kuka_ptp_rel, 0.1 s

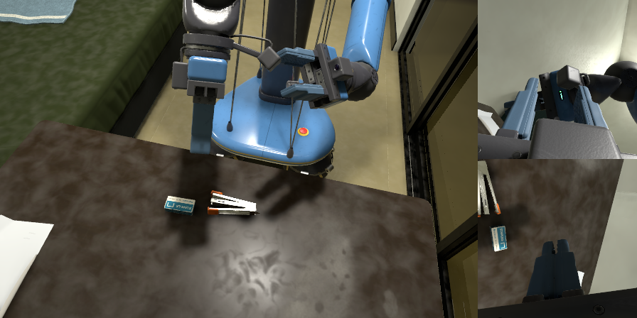R joints -16 42 59 -8 -63 89, 784 -37 951, 62 6 -78, 73 30 61, 4. L joints -3 17 62 139 -54 -97, 672 68 1018, 67 -56 49, -74 -43 52, 44. Torso joints 682. Camera 1079 87 1335, -59 -13 -80, -24 97 2

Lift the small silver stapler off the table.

R: GRIP(6.9)
L: PTP_REL {A1 -0.08, A2 -0.01, A3 -0.56, A4 1.70, A5 0.33, A6 -1.51}
